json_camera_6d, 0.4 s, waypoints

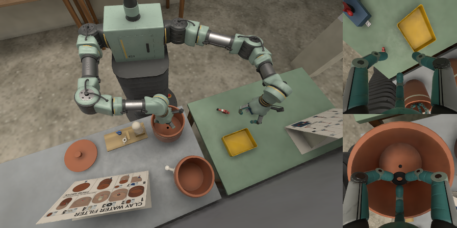R -21 43 916, 15 35 92, -36 89 -28, 29, tips 0 -24 132, 19 10 133, -19 10 133. L 412 3 843, -2 39 92, 25 89 -38, 62, tips 0 39 147, 34 -20 147, -34 -19 146. Base. Camera 1008, 3 -39 -92
{"right": {"position": [-0.021, 0.043, 0.916], "rotation": [0.922, 0.290, -0.257, -0.359, 0.890, -0.282], "gripper": 0.029, "thumb": [0.000, -0.024, 0.132], "index": [0.019, 0.010, 0.133], "middle": [-0.019, 0.010, 0.133]}, "left": {"position": [0.412, 0.003, 0.843], "rotation": [0.969, -0.220, 0.112, 0.246, 0.893, -0.376], "gripper": 0.062, "thumb": [0.000, 0.039, 0.147], "index": [0.034, -0.020, 0.147], "middle": [-0.034, -0.019, 0.146]}, "base": [0.000, 0.000, 0.000]}

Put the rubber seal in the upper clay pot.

{"right": {"position": [-0.022, 0.073, 0.983], "rotation": [0.922, 0.289, -0.258, -0.359, 0.888, -0.287], "gripper": 0.014, "thumb": [0.000, -0.021, 0.131], "index": [0.015, 0.009, 0.131], "middle": [-0.014, 0.008, 0.130]}, "left": {"position": [0.412, 0.004, 0.842], "rotation": [0.969, -0.220, 0.112, 0.246, 0.893, -0.376], "gripper": 0.062, "thumb": [0.000, 0.039, 0.147], "index": [0.034, -0.020, 0.147], "middle": [-0.033, -0.019, 0.146]}, "base": [0.000, 0.000, 0.000]}
